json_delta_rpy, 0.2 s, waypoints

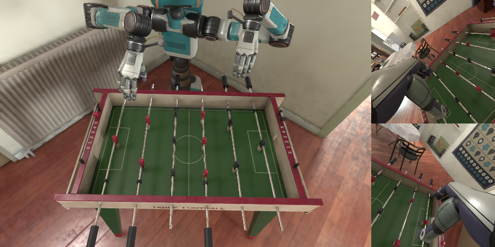R 640 17 391, 1 1 -100, 100 -2 1, 92, tips 15 -6 122, 21 100 120, 4 101 123, -12 101 120, -28 99 100. L 427 360 416, 0 0 -100, -100 -4 0, 92, tips 15 6 122, 21 -101 120, 4 -101 123, -12 -101 120, -28 -99 100. Camera 1161 332 978, -57 -14 -81, -27 96 3

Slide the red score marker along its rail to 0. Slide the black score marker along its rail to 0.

{"right": {"position": {"x": 0.5, "y": -18.2, "z": -7.6}, "rotation": {"roll": 1.8, "pitch": -0.8, "yaw": -5.0}, "grip": 0.79, "thumb": {"thumb_x": 0.0, "thumb_y": 10.0, "thumb_z": 0.0}, "index": {"index_x": 0.0, "index_y": -10.0, "index_z": 3.0}, "middle": {"middle_x": 0.0, "middle_y": -11.0, "middle_z": 0.0}, "ring": {"ring_x": 0.0, "ring_y": -10.0, "ring_z": 0.0}, "little": {"little_x": 0.0, "little_y": -7.0, "little_z": 3.0}}, "left": {"position": {"x": -1.4, "y": 18.6, "z": -8.5}, "rotation": {"roll": -1.4, "pitch": -0.4, "yaw": 7.0}, "grip": 0.79, "thumb": {"thumb_x": 0.0, "thumb_y": -10.0, "thumb_z": 0.0}, "index": {"index_x": 0.0, "index_y": 10.0, "index_z": 3.0}, "middle": {"middle_x": 0.0, "middle_y": 11.0, "middle_z": 0.0}, "ring": {"ring_x": 0.0, "ring_y": 10.0, "ring_z": 0.0}, "little": {"little_x": 0.0, "little_y": 7.0, "little_z": 3.0}}}
